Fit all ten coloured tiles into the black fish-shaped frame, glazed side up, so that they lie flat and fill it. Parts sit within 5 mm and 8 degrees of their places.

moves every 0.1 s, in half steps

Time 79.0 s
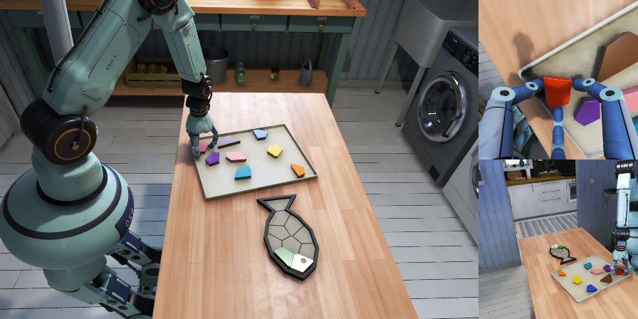C544 R470697474501600500575500434051t500467647i529517647m470517647e451555443

Rt500506500i495497500m505497500
Rt500501500i499500500m505497500
Rt500504498i495497498m504497498
Rt500508497i491494497m508495497
Rt500511496i487492495m511494495
Rt500510497i488493496m511494496
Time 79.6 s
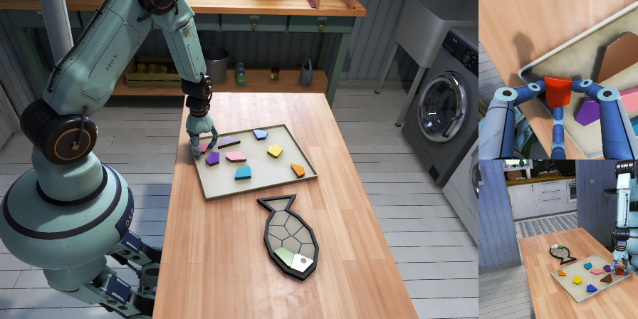C544 R470697474501600500575500434045t500470646i526516647m473516646e451555443

R500496500
R500492500m510494497
R498478499i489492496
R498460499
R504450495500496500500
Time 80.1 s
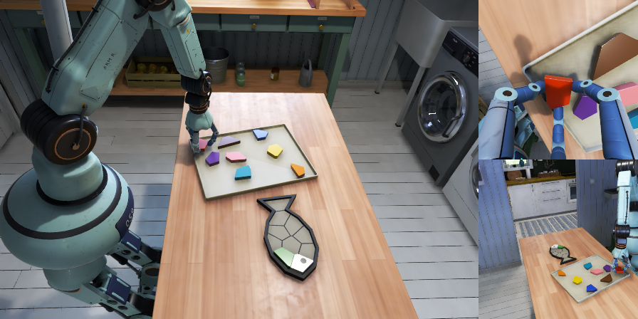C544 R469693473501600500576500434045t500470646i526516647m474516646e449552441

R510452488500488500500
R529464467499472502500
R549480439499448502500
R570492415500428500500
R582498401500416500500
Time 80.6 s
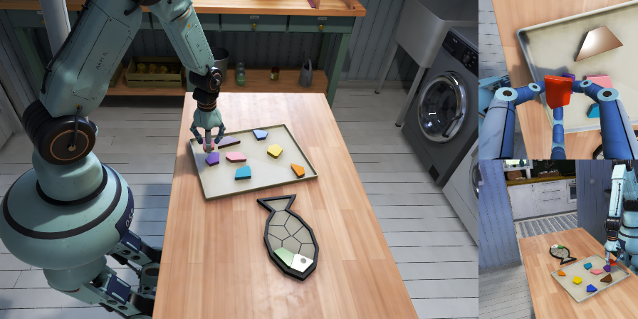C544 R479685461500600500594500466045t500470646i526516647m474516646e450546429

R587500395500410500500
R589500392498406499500
R589500392498406499500
R588500394498406499500i490491496
R588500391498406499500
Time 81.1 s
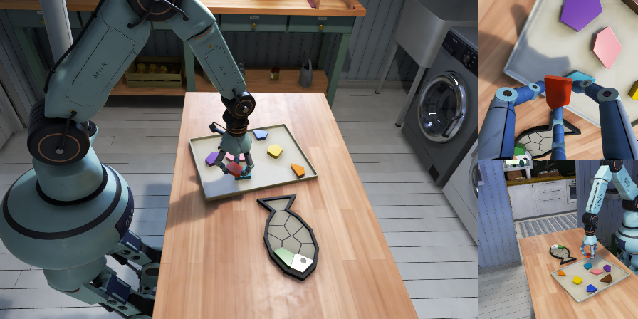C544 R503685432500600501588500548045t500470646i526516647m474515646e460548414

R589500389498406499500
R589500392498406499500
R587500395498408499500
R589502392497406497500
R588506394497408497500
